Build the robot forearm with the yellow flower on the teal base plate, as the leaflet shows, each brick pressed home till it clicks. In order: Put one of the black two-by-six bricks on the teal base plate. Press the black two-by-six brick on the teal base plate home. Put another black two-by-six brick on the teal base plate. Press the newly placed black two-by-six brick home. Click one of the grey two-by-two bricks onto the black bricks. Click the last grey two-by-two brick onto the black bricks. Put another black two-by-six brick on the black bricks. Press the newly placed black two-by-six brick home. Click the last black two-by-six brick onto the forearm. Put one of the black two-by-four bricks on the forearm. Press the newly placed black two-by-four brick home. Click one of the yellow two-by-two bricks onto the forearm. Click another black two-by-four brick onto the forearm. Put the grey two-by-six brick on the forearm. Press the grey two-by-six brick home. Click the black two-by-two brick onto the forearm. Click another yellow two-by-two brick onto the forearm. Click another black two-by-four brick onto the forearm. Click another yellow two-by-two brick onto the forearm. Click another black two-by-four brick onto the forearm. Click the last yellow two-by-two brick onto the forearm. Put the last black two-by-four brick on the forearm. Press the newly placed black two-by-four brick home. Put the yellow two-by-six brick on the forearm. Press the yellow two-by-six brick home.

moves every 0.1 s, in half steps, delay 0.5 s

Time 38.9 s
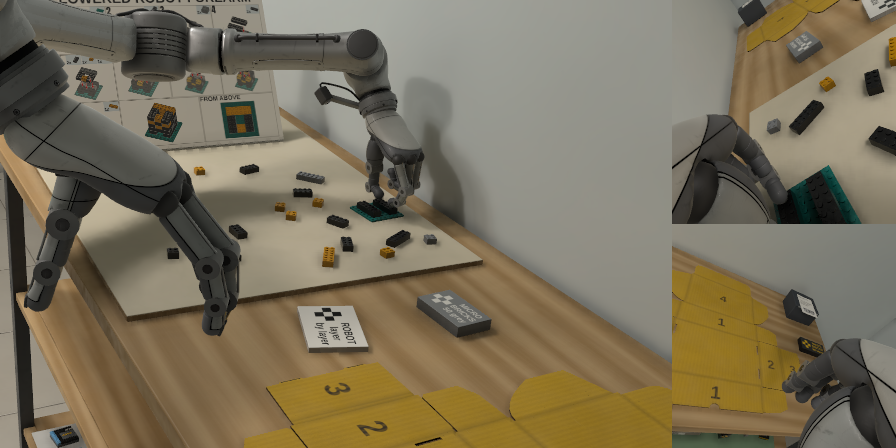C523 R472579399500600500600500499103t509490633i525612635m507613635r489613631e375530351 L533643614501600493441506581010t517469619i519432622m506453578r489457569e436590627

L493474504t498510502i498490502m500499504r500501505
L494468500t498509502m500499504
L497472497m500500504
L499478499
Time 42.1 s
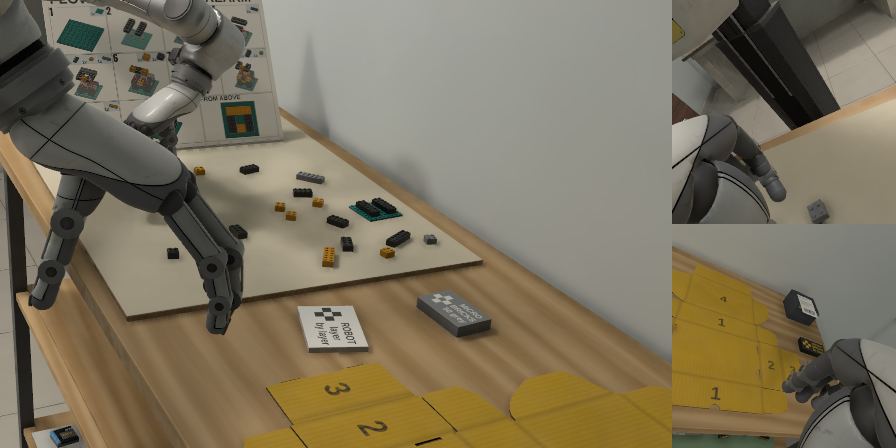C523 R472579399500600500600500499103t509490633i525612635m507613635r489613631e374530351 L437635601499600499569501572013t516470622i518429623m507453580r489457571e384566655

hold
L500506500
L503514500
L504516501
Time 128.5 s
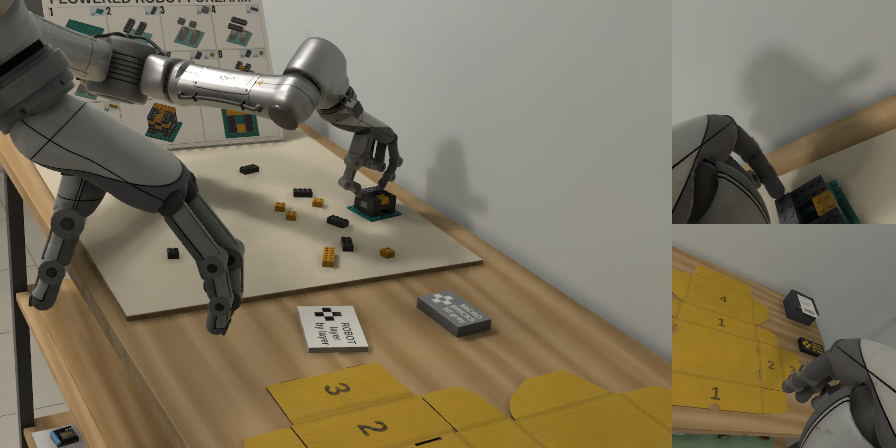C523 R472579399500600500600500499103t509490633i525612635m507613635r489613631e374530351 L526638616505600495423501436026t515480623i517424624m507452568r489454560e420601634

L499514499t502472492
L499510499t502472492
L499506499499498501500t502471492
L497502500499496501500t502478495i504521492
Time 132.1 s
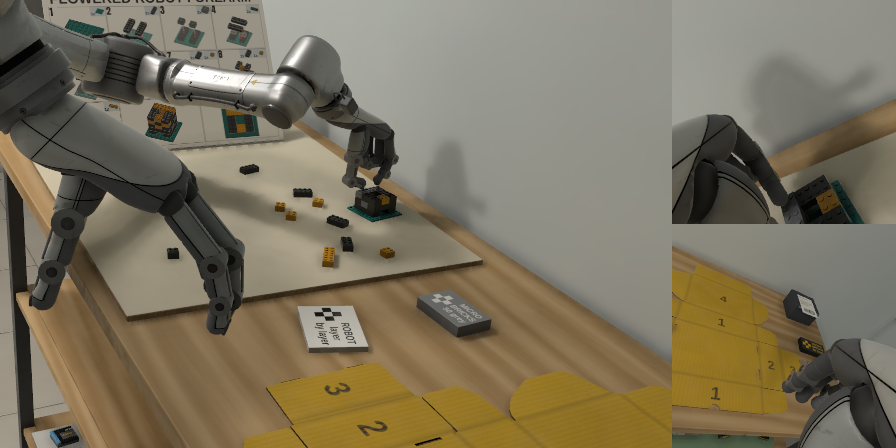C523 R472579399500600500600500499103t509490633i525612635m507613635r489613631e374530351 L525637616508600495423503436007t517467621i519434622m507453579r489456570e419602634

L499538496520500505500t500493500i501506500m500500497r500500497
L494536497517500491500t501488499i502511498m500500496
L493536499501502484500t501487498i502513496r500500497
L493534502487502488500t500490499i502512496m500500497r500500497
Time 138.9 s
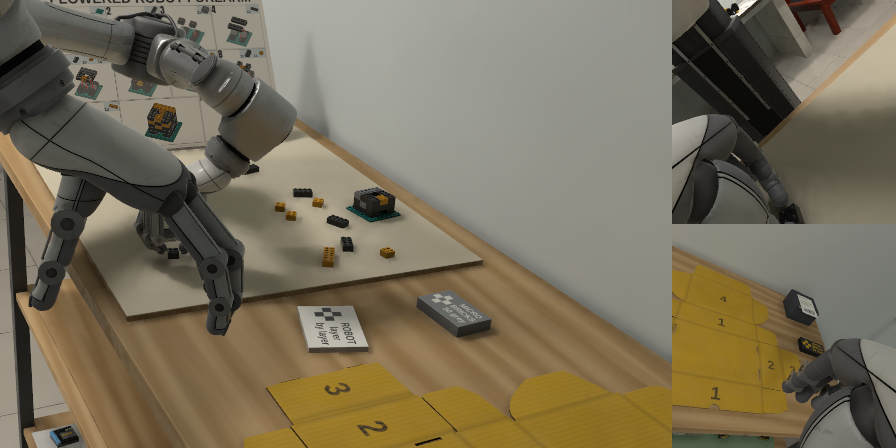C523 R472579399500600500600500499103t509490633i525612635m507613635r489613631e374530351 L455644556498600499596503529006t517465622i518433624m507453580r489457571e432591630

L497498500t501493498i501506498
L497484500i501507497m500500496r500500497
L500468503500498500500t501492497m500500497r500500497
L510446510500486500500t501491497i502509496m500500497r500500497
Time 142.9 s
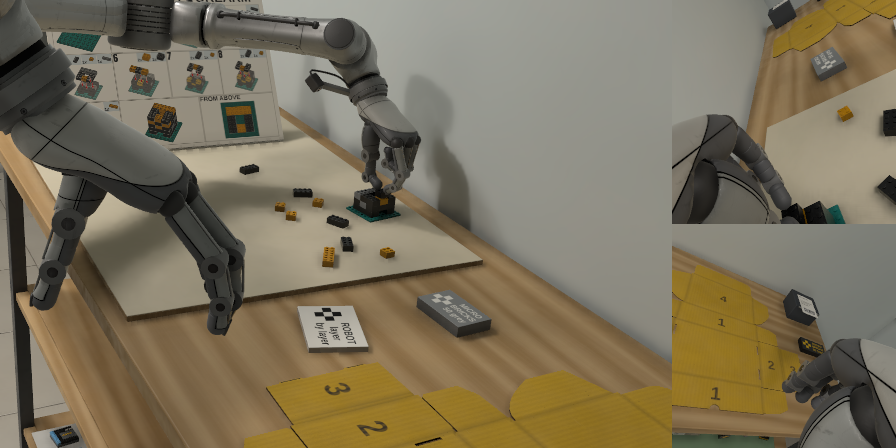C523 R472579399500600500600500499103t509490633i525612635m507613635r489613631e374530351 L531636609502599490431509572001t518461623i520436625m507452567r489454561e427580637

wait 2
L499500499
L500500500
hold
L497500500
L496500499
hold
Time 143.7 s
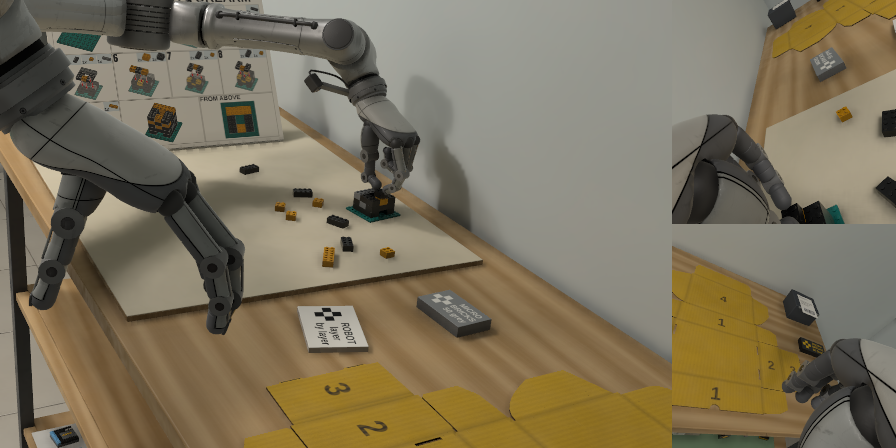C523 R472579399500600500600500499103t509490633i525612635m507613635r489613631e374530351 L531636609502599490431509572001t518462622i520437625m507452567r489454561e427580637

hold
hold
L497508500t502485495i502516492m500500502r500500501
L497516500501498499500t503477490i504523485
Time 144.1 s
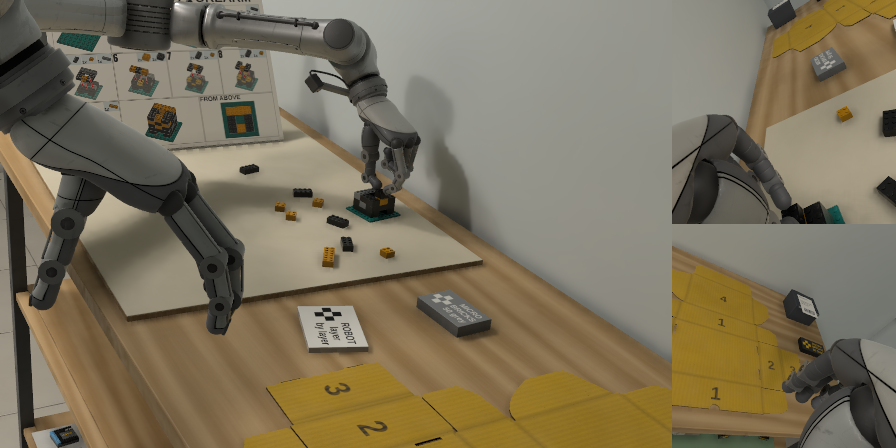C523 R472579399500600500600500499103t509490633i525612635m507613635r489613631e374530351 L531636609502599490431509572001t518462622i520437625m507452567r489454561e427580637

L497522500504498496500t504474488i505526483m500500501r500499500
L497528500506500494500t504474488
L499528501497500506500t503473488m500499499
L500528503488500516500t503473488r500500499
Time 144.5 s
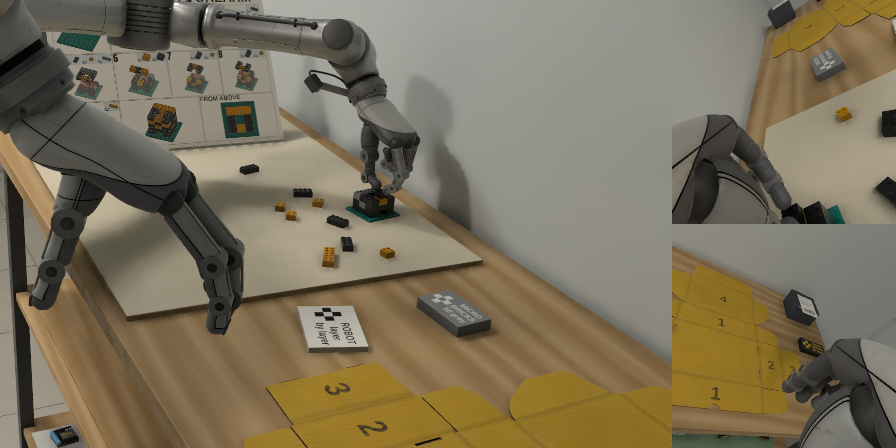C523 R472579399500600500600500499103t509490633i525612635m507613635r489613631e374530351 L531636609502599490431509572001t518462622i520436624m507452567r489454561e427580637

L500528503496500507500t503473488
L497524500508500494500t503473488i505525484
L496518501t503473489
L497510503499500501500t503473489
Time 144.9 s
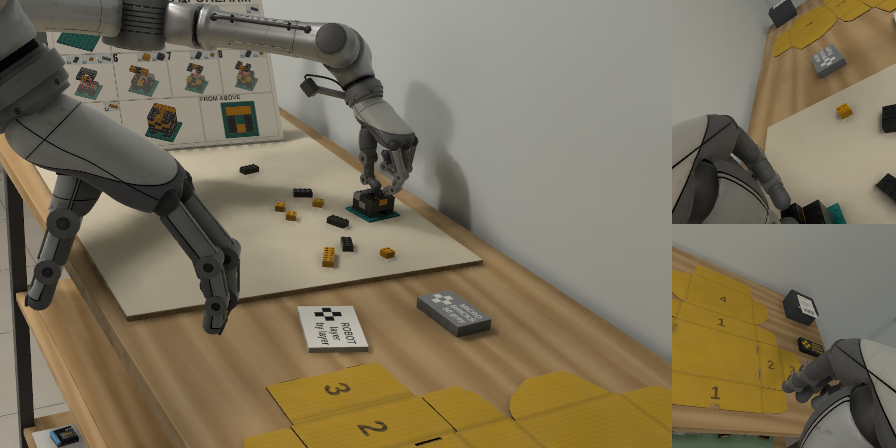C523 R472579399500600500600500499103t509490633i525612635m507613635r489613631e374530351 L531636609505600492431510571002t518462622i519437624m507452569r489454561e426581637

L499504501496500504500t503473488
L499498501497498503500t502479492i503520489
Lt501493498i501507497
L497498500500498500500t500501500i499500500
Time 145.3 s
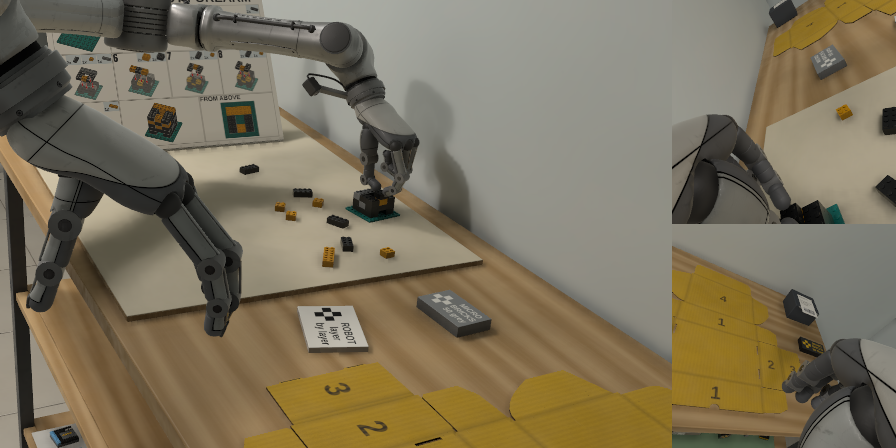C523 R472579399500600500600500499103t509490633i525612635m507613635r489613631e375530351 L531636609504600491430509571002t518462622i519437624m507451568r489454560e427581637

Li499499499
Lt499502500i499499500
Lt500502500i500498500
Lt499504500i499497500
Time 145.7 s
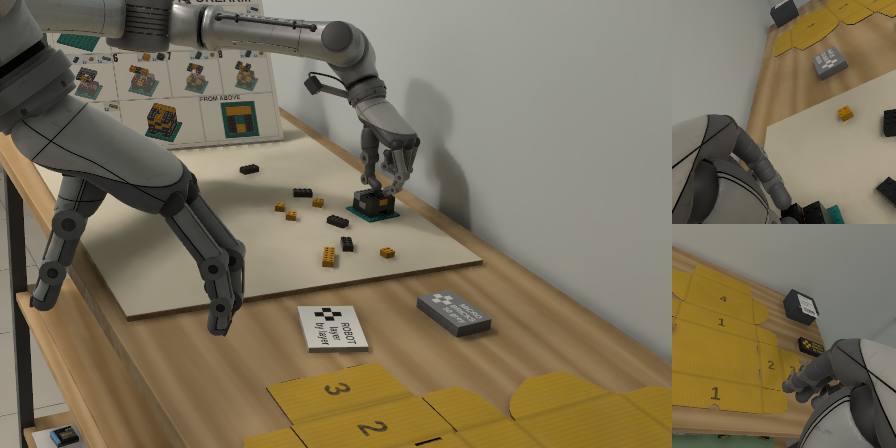C523 R472579399500600500600500499103t509490633i525612635m507613635r489613631e374530351 L531636609502599489430509570002t518461622i520437624m507451568r489454560e427581637

L497498500i500496500
Li500496500m500501503r500501503
Li500497500m500501506r500501506
L497496500t500501500i499499500m500500506r500501507
L497488500m500500507r500501506
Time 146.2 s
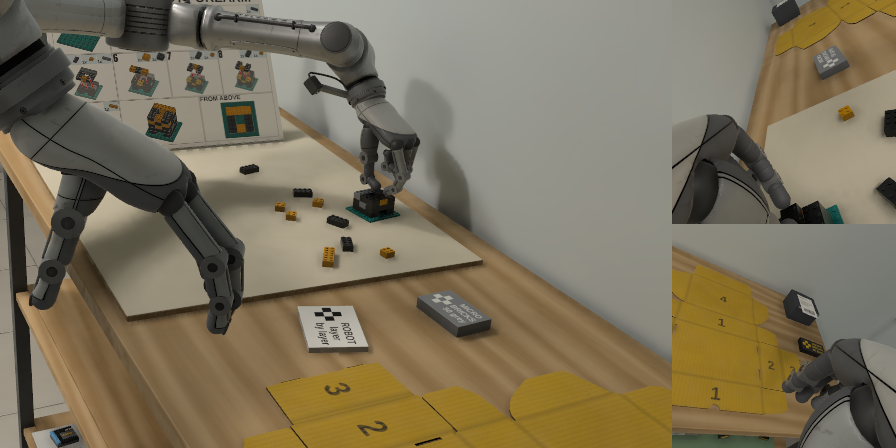C523 R472579399500600500600500499103t509490633i525612635m507613635r489613631e374530351 L531636609502599489429509570004t517464622i519436624m507451568r489454560e427581637

L499478499m500501506r500501505
L499468499r500502504
L499464501
L499474501m499500501
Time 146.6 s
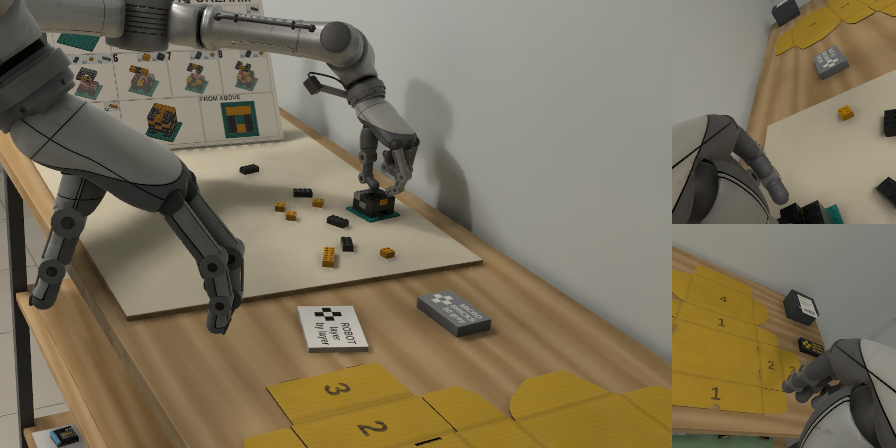C523 R472579399500600500600500499103t509490633i525612635m507613635r489613631e374530351 L531636609502599489429509570009t517467622i519431624m507452571r489454563e427581637

hold
Lm500500501
Lm500500501
L497498497t500502500i500499500
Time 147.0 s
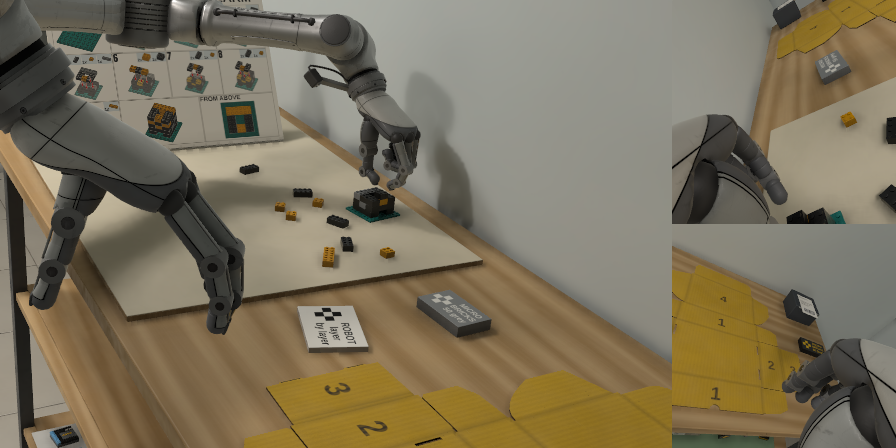C523 R472579399500600500600500499103t509490633i525612635m507613635r489613631e374530351 L531632609502599489429509570009t517467622i518431624m507453579r489456570e426579638

L497496483t500503500i500498500e506494497
L498492465
L500490442503504500500
L501494421506508500500
L501502404507510498500
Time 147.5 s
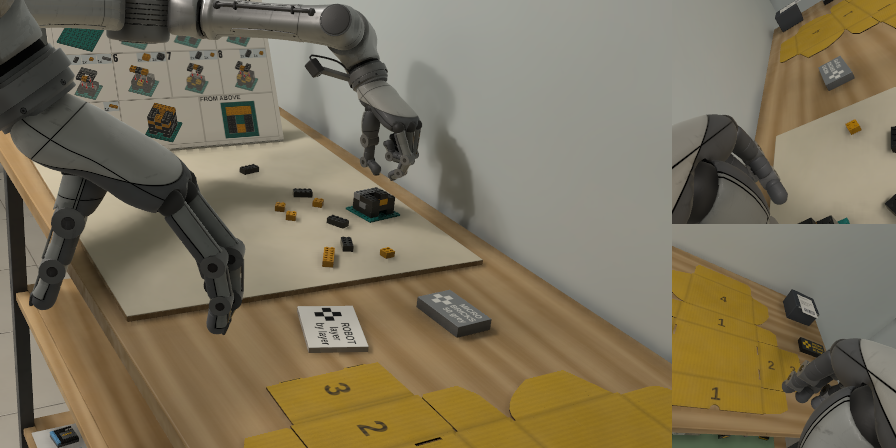C523 R472579399500600500600500499103t509490633i525612635m507613635r489613631e374530351 L531629609502599489429509570009t517467622i518431624m507453580r489457571e426578638

L501508398508512500500
L500512402508514500500e540510467
L500516417506512500500e536510468
L500524439504508499500
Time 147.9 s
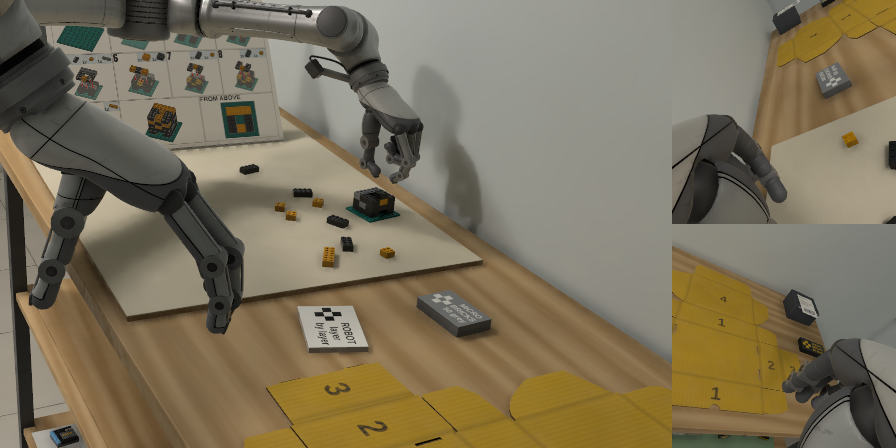C523 R472579399500600500600500499103t509490633i525612635m507613635r489613631e374529351 L531628602502600490430508571013t516470622i518429624m507453580r489457571e427577637

L499532460
L498532479
L497526492
L497514500
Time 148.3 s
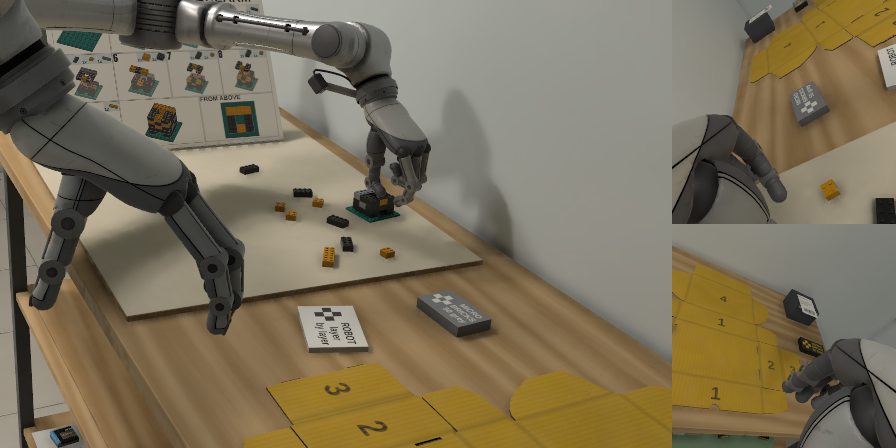C523 R472579399500600500600500499103t509490633i525612635m507613635r489613631e374530351 L531630583501600496436504576013t516470622i518429624m507453580r489457571e434578632

hold
hold
hold
L499510499
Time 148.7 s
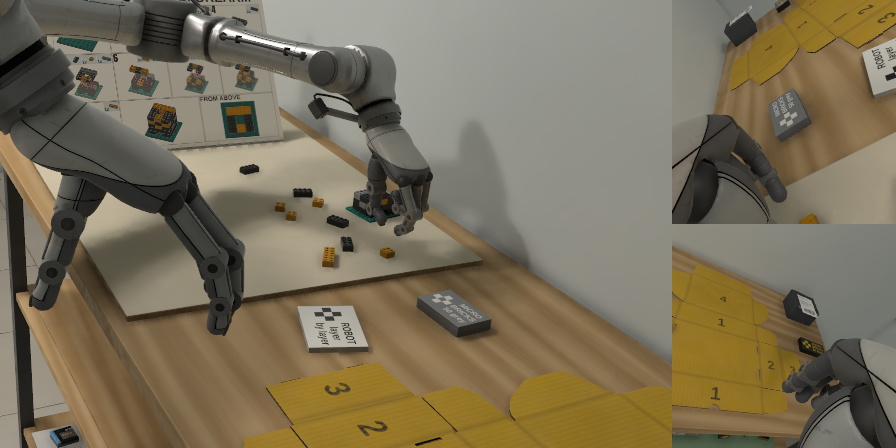C523 R472579399500600500600500499103t509490633i525612635m507613635r489613631e374530351 L532636571501600499439502580013t516470622i518429624m507453580r489457571e437582628

L500524497
L499526499
L497518500
L499510501
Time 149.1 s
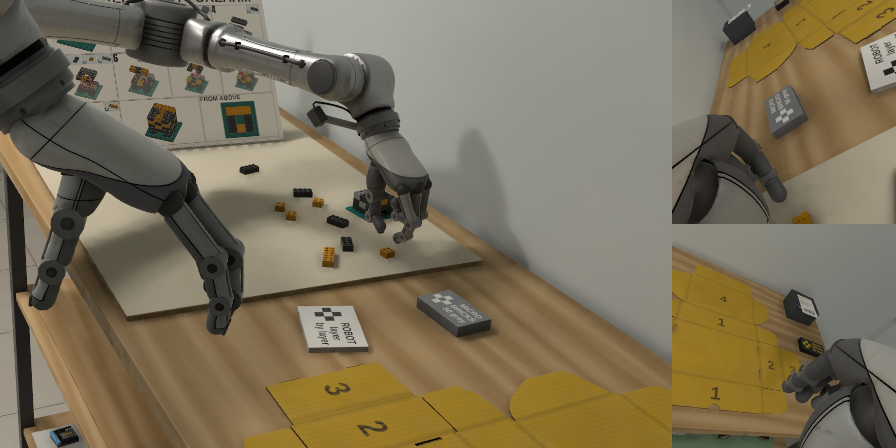C523 R472579399500600500600500499103t509490633i525612635m507613635r489613631e374530351 L532639571501600498439502579013t516470622i518429624m507453580r489457571e437583628

L499504501t500499500i500502499
L497502500t501495500i501506499
L497500500
Lt501495500i500505500
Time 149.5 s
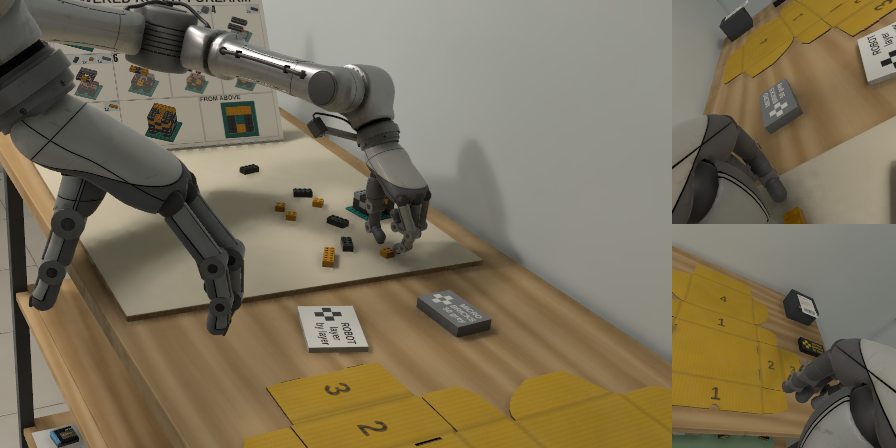C523 R472579399500600500600500499103t509490633i525612635m507613635r489613631e374530351 L532643570501600498439502579013t516470622i518429624m507453580r489457571e437585627

Lt501495500i500504500
Li500504500
Lt501496500i501505500
Lt500499500i500501500
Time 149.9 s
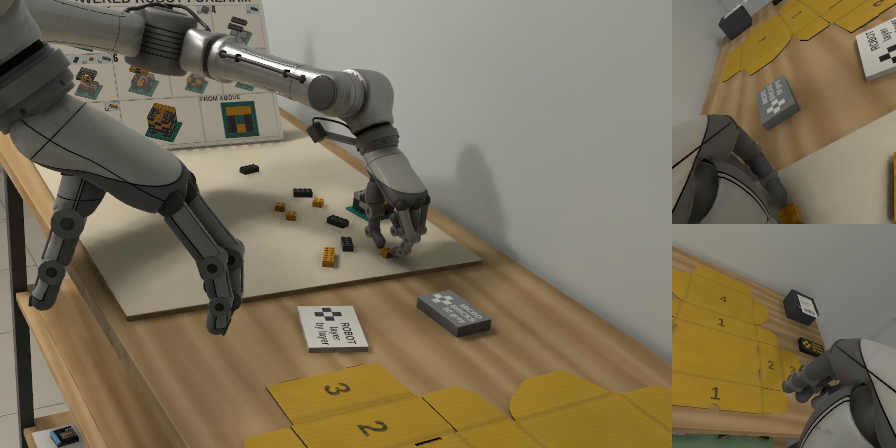C523 R472579399500600500600500499103t509490633i525612635m507613635r489613631e374530351 L532645570501600498439502579009t517468622i519432623m507453580r489457571e437586627

Lt500497499i500503498m500500499r500500499
Lt500495498i500504497m500500497r500499497
L499496501m500500496r500500497
L499484501t501494498i501505498r500500497
L497466503t501493498i501506498m500500497r500500497
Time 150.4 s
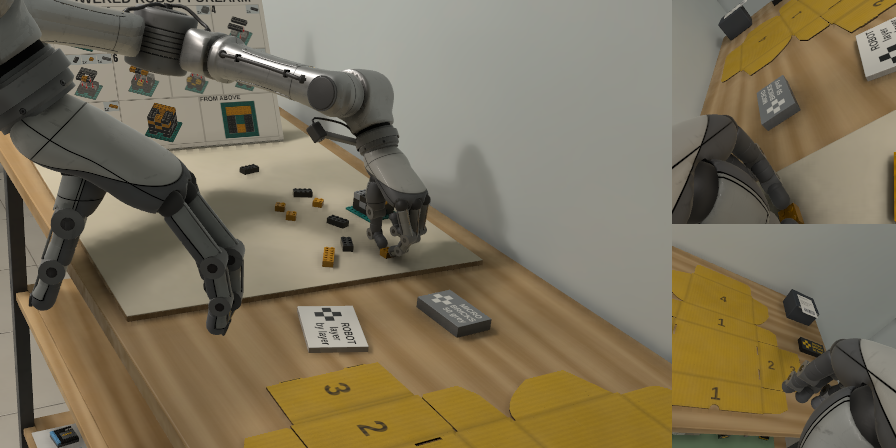C523 R472579399500600500600500499103t509490633i525612635m507613635r489613631e374530351 L532644570501600498439502579002t517463622i519436624m507453580r489457571e437586627

L497442509t501492498m500500497r500500497
L495426523497498503500t501492497i501507497m500500497r500500497
L488438561496498504500t501492497i502508496m500500497r500499497
L485462599496498507500e476468527
L484482612496498507500t501492497m500500497r500499497e476478524
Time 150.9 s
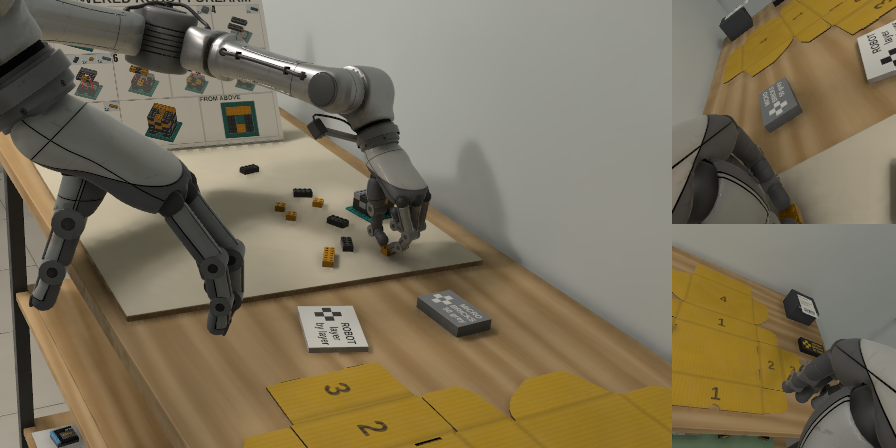C523 R472579399500600500600500499103t509490633i525612635m507613635r489613631e374530351 L532642571501600498439502579001t518463622i519437623m507453576r489457568e437586627

L484496604496498504500e478488520
L486506587497498503500t501492497m500500497r500499498
L490510568
L492514548t501492497i500508496m500499498r500498499
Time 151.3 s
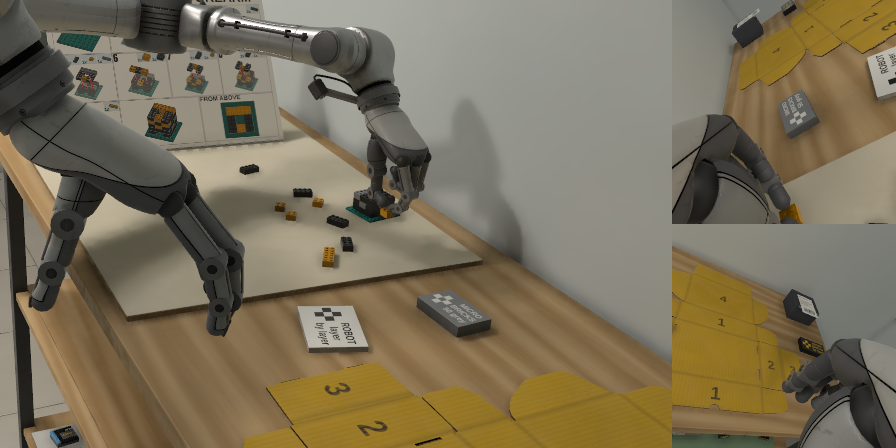C523 R472579399500600500600500499103t509490633i525612635m507613635r489613631e374530351 L530630580499600497438502579001t518462622i519436624m507453572r489456564e435579631

L494512530
L496506516
hold
hold
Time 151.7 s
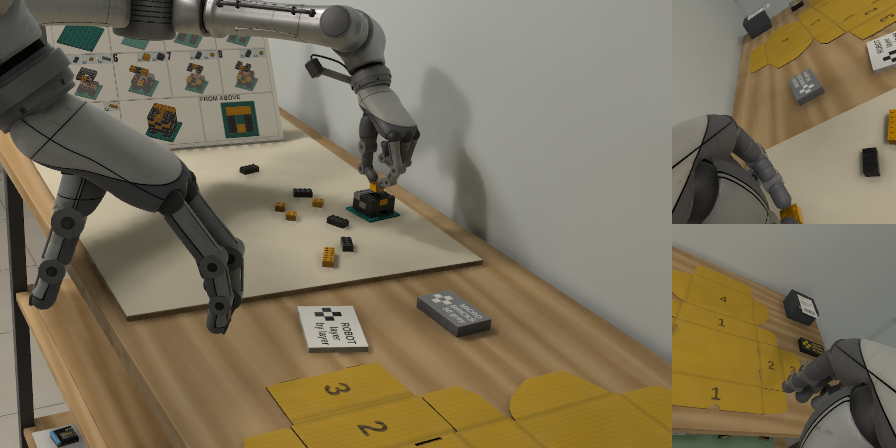C523 R472579399500600500600500499103t509490633i525612635m507613635r489613631e374530351 L528629598497600494437503578001t518462622i520436624m507453570r489455561e429576636

hold
L499500499494498503500
L499504499490496504500
L497512500
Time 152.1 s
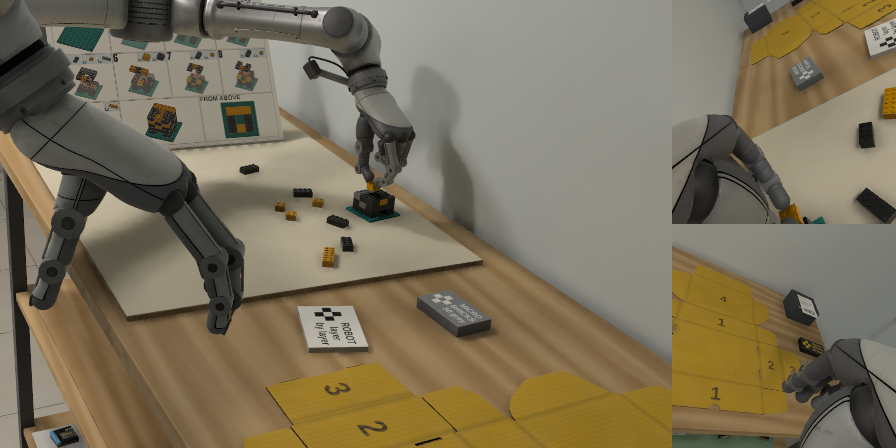C523 R472579399500600500600500499103t509490633i525612635m507613635r489613631e374530351 L527632606496600494437502578002t518462622i519436624m507452568r489453560e428577637

L497516500
L497514500
L499510499
L500504500
L501500501
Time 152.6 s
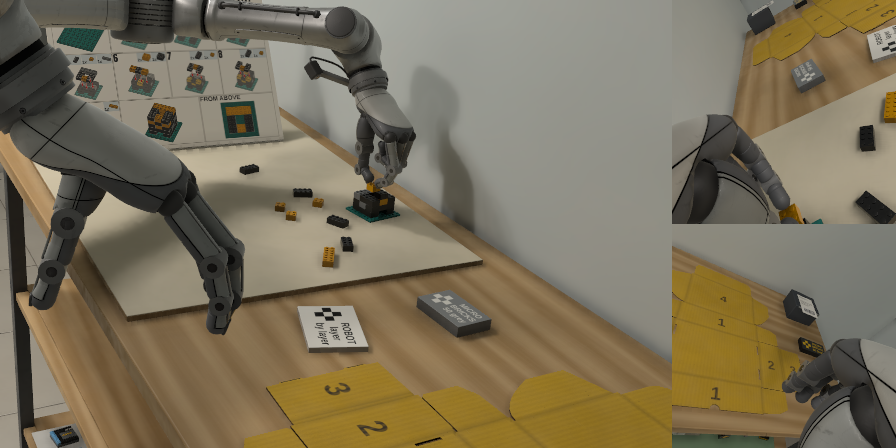C523 R472579399500600500600500499103t509490633i525612635m507613635r489613631e374530351 L527632606495599490436504577002t518462622i519436624m507452568r489453560e429577636

L500500503
hold
hold
L500500503
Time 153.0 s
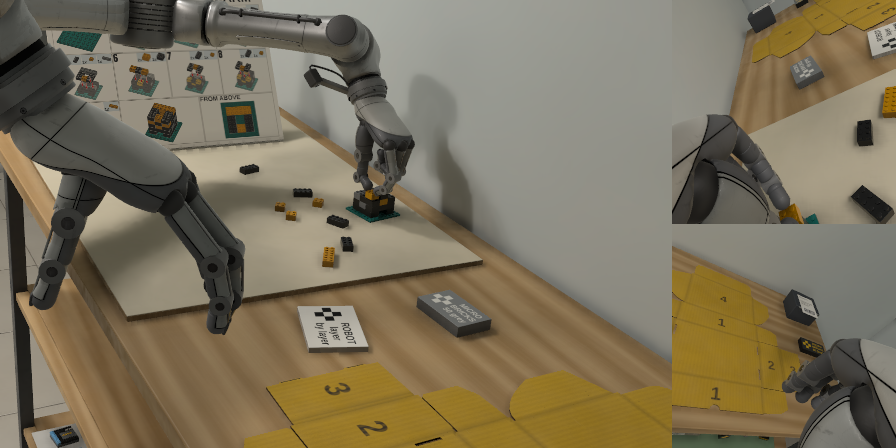C523 R472579399500600500600500499103t509490633i525612635m507613635r489613631e374530351 L527636606494599490436504577002t518462622i519436624m507452568r489453560e429579636

hold
L499500501
L499500501
hold
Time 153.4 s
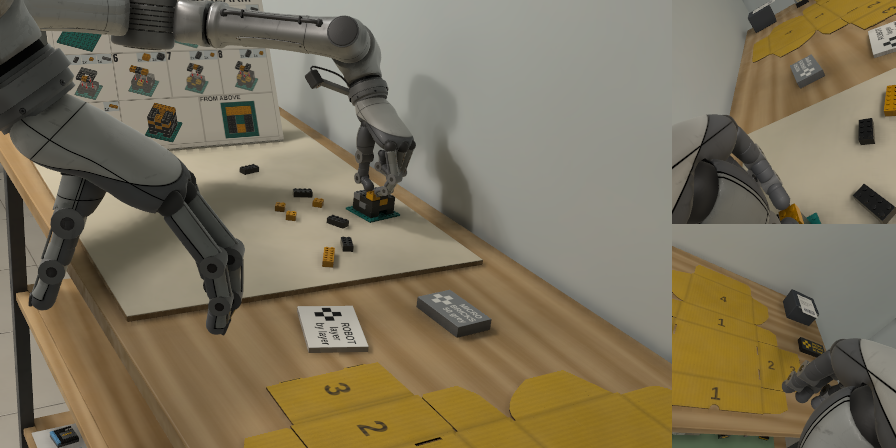C523 R472579399500600500600500499103t509490633i525612635m507613635r489613631e374530351 L527636606494599490436504577002t518462622i519436624m507452568r489453560e429579636

hold
L497508500499500501500t501489496i502511495
L497516500500500500500t502481492i504518490m500500501r500501501
L497522500504500496500t503474488i505524485
L497526500507500493500t503474488
L497528503497500506500t503474488m500499499r500499499
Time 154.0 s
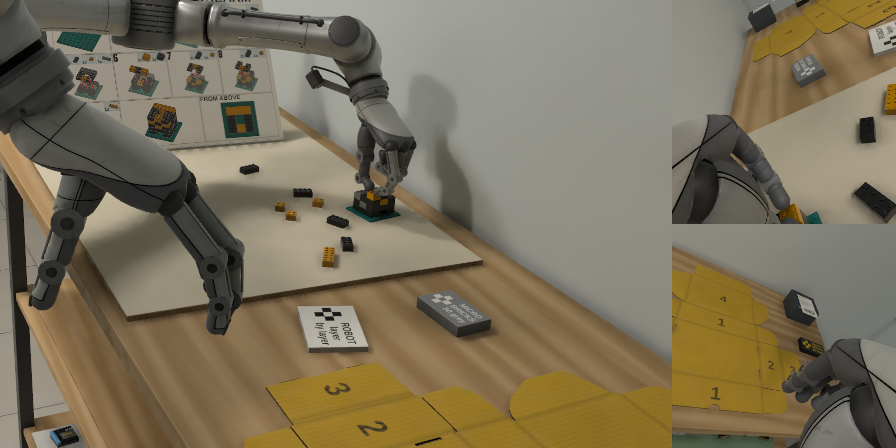C523 R472579399500600500600500499103t509490633i525612635m507613635r489613631e374530351 L527636606494599490436504577002t518462622i519436624m507452568r489453560e429580635

L499528504488500516500t503474488
L499526501496502507500t503474489
L496524499507502493500t503473489
L494518500506500494500t503473489
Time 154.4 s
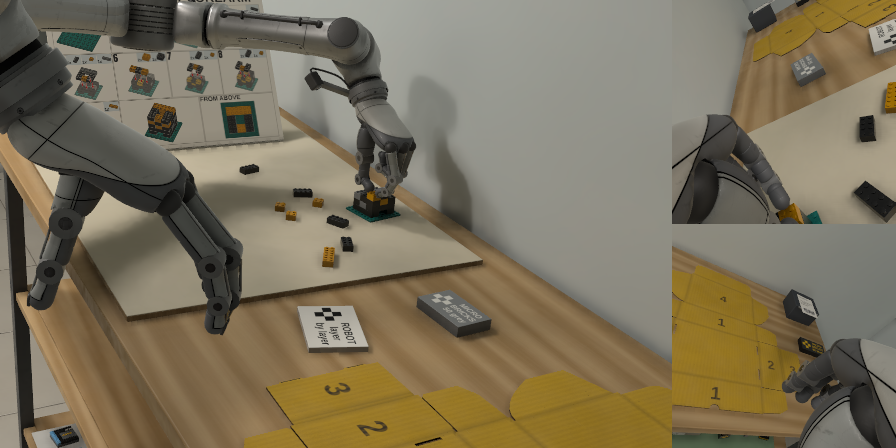C523 R472579399500600500600500499103t509490633i525612635m507613635r489613631e374530351 L527636606496599491436505577002t518462622i519437623m507452569r489454561e429580636

L496510501499500504500t503473489
L496504501t503473488
L497498500499498501500t502480492i503519490e501492501
Lt501493498i501507497
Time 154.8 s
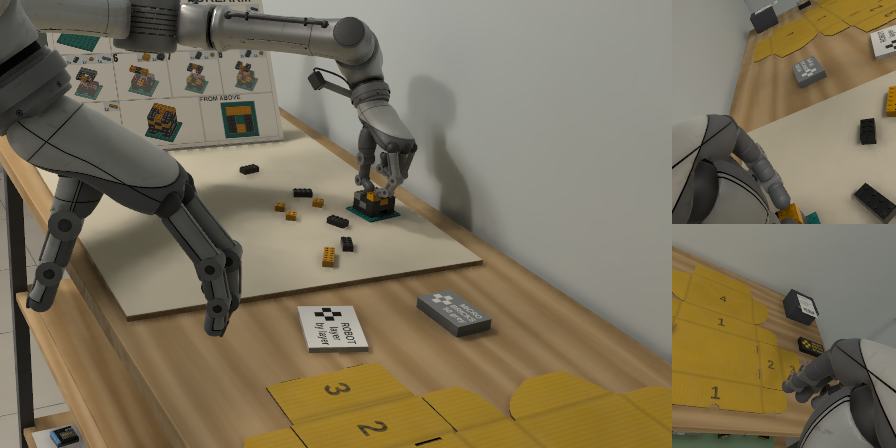C523 R472579399500600500600500499103t509490633i525612635m507613635r489613631e375530351 L528637606493599488436505576003t518463621i519437622m507451568r489453560e431581634

Lt500501500i500500499
Li500499499
Lt500502500i500499500
L497498500t500502500i500498500
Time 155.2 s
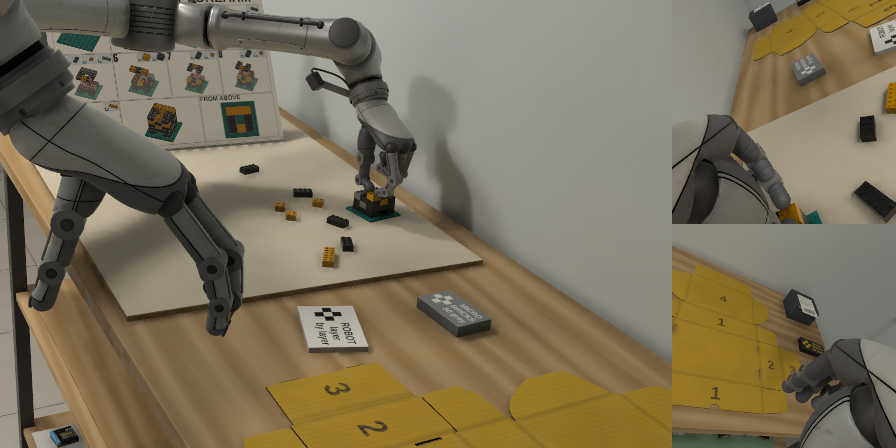C523 R472579399500600500600500499103t509490633i525612635m507613635r489613631e374530351 L528637606494599489436504576002t518462622i520437623m507451568r489453560e430580635

Lt499504499i499496500
hold
Li499497501m500501504r500502504
Lt500501501m500501506r500501505
Lm500500506r500501506
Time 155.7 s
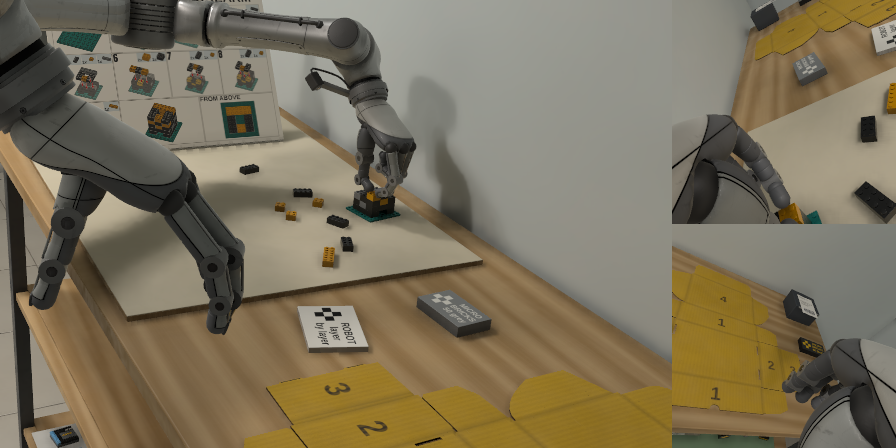C523 R472579399500600500600500499103t509490633i525612635m507613635r489613631e374530351 L527637606494599489435504576004t517463622i520436622m507451568r489453560e429579636

L497488500m500500507r500501506
L497476500m500500506r500501505
L499466499m500501505r500502504
L499464499m500501503r500501503
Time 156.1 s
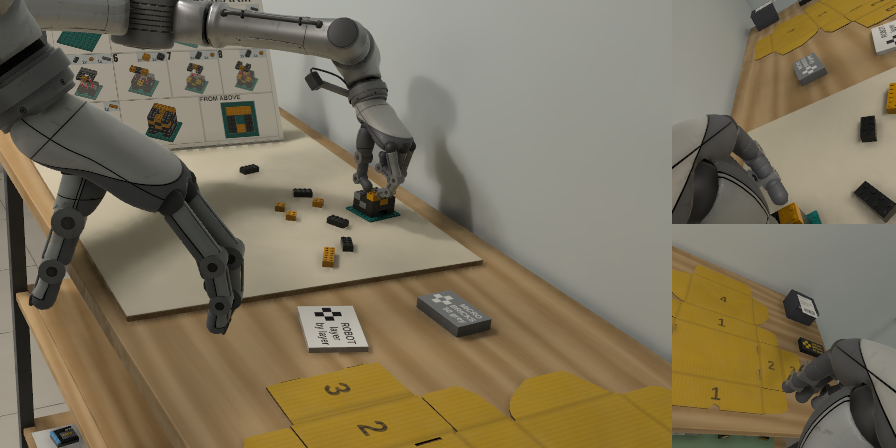C523 R472579399500600500600500499103t509490633i525612635m507613635r489613631e374530351 L527637607494599489435505576009t517467621i519433623m507451568r489453560e429579636

L497476500
hold
L499498501
hold
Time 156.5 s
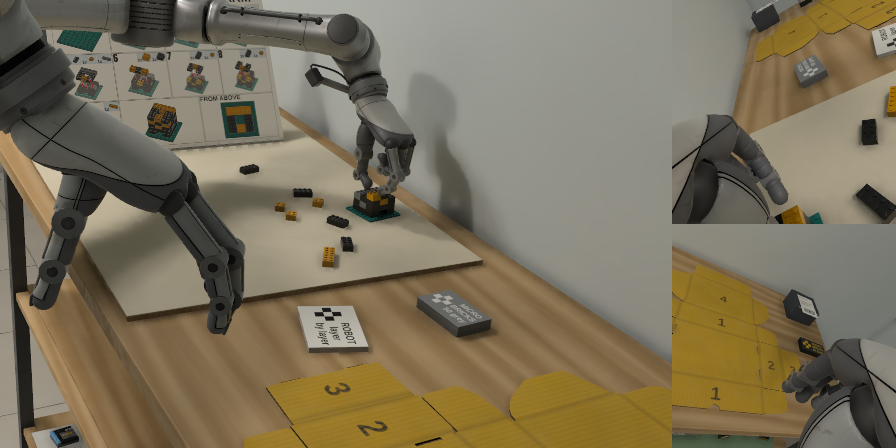C523 R472579399500600500600500499103t509490633i525612635m507613635r489613631e374530351 L527634607495599489435505576009t517467622i518431624m507452577r489455569e429578636

L496498499t500502500i500498500
L479494496500498500500t499503500i499497500
L459490494500492500500
L439492491504472499500
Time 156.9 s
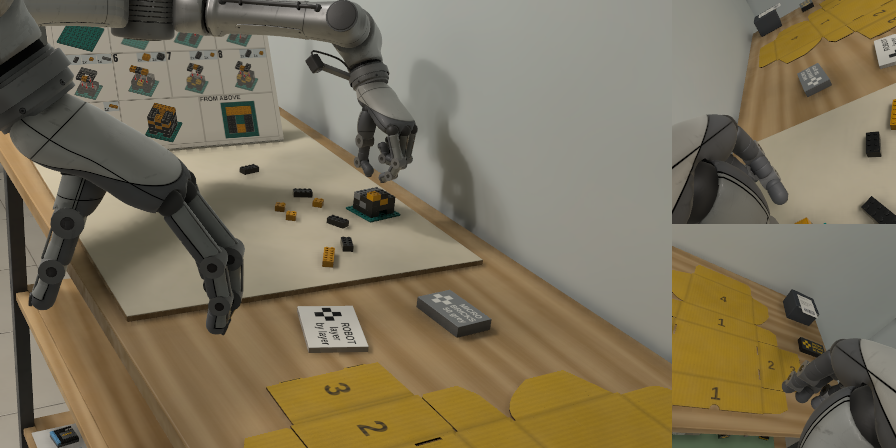C523 R472579399500600500600500499103t509490633i525612635m507613635r489613631e374530351 L527630606495599489435505576009t517467622i518431624m507453580r489456571e429576637

L426496487506452497500
L423502484507442496500
L428506483508438497500
L433510480507438498500
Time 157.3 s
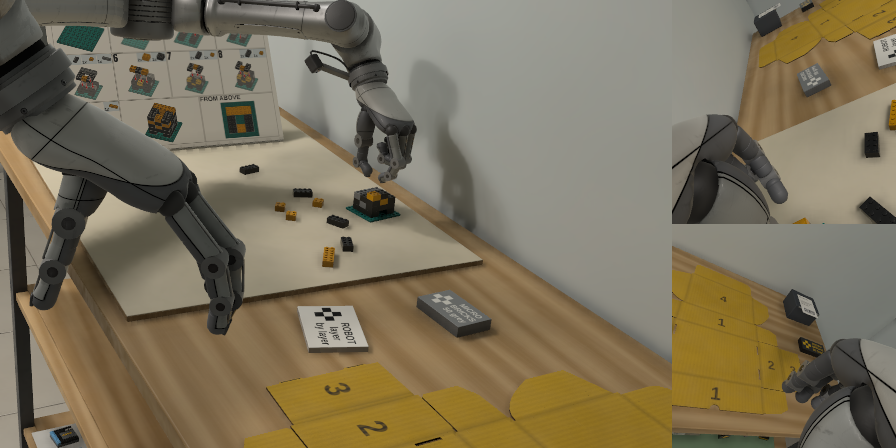C523 R472579399500600500600500499103t509490633i525612635m507613635r489613631e374530351 L526629606494599489434504575011t517469622i518430624m507453580r489456571e427576638

L435514481504440499500
L442526486504448499500
L456534491506462500500
L474536495503478500500
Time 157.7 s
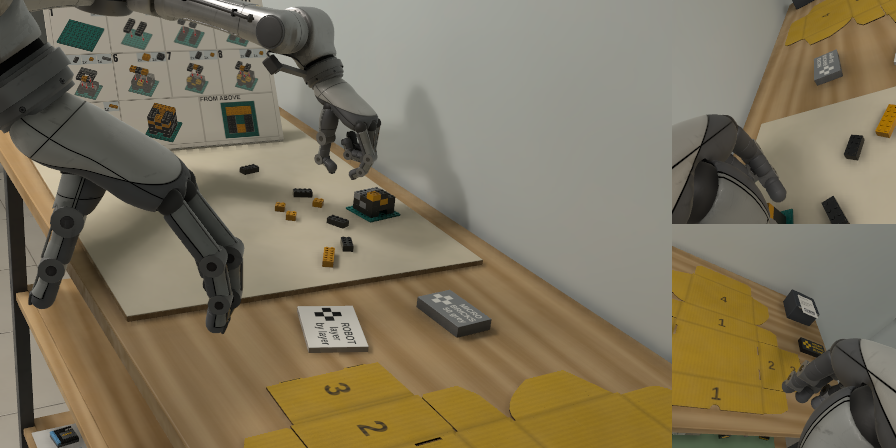C523 R472579399500600500600500499103t509490633i525612635m507613635r489613631e374530351 L512629604499600493414503552013t516470622i518428624m507453580r489456571e408567649

L489530497
L496516501
hold
hold
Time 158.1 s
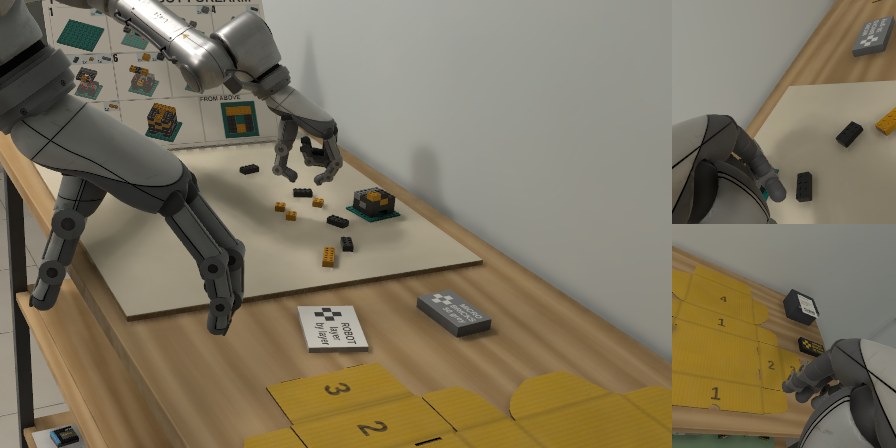C523 R472579399500600500600500499103t509490633i525612635m507613635r489613631e374530351 L498632601502600498401502511013t516470622i518428624m507453580r489456571e398567652

hold
L497506497
L499514496
L499516496
